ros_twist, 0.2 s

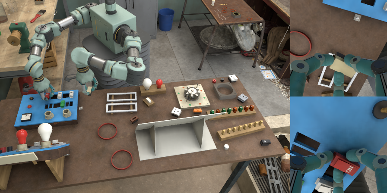R 570 58 868, 1 -1 -100, -51 -86 0, 26, tips 0 -19 146, 20 12 145, -19 10 146. L 388 293 998, 0 0 -100, 26 -97 0, 22, tips 0 19 146, 15 -9 146, -18 -10 146. Base. Camera 702 1177 1903, -43 -53 -73, -78 62 1

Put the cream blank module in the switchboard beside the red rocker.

right_twist: {linear: {x: -0.002, y: 0.001, z: 0.021}, angular: {x: 0.00, y: 0.00, z: 0.00}}
right_gripper: {position: 0.031}
right_thumb: {thumb_x: 0.000, thumb_y: 0.000, thumb_z: 0.000}
right_index: {index_x: 0.000, index_y: 0.000, index_z: 0.000}
right_middle: {middle_x: -0.002, middle_y: 0.005, middle_z: -0.001}
left_twist: {linear: {x: 0.000, y: 0.000, z: 0.000}, angular: {x: 0.00, y: 0.00, z: 0.00}}
left_gripper: {position: 0.007}
left_thumb: {thumb_x: 0.000, thumb_y: 0.000, thumb_z: 0.000}
left_index: {index_x: 0.000, index_y: 0.000, index_z: 0.000}
left_middle: {middle_x: 0.000, middle_y: 0.000, middle_z: 0.000}
cmd_vel: {linear: {x: 0.000, y: 0.000}, angular: {z: 0.00}}
